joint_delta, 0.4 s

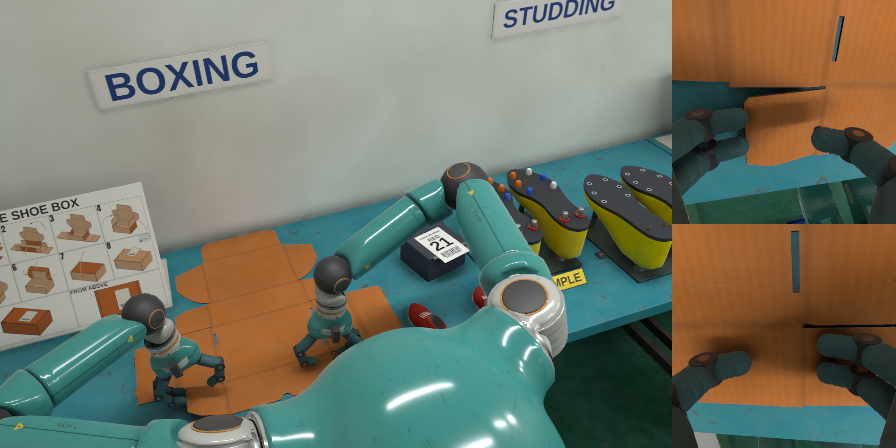R joints 111 49 -95 119 -96 63 13, 396 -38 5, 2 11 -99, -15 -98 -11, 46, tips 0 -32 130, 12 31 130, -12 31 130. L joints 78 79 -60 118 -87 74 -42, 430 221 32, -3 -21 -98, -14 -97 22, 45, tips 0 28 130, 12 -34 132, -12 -34 132. Torso joints 414. Base. Camera -354 249 949, 74 -32 -59, -44 -90 -6

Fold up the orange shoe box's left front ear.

R492500497499490490500502t500500500i500502504m500501504 L508502495502478526506489t500501500i500510497m500512496 B500500500
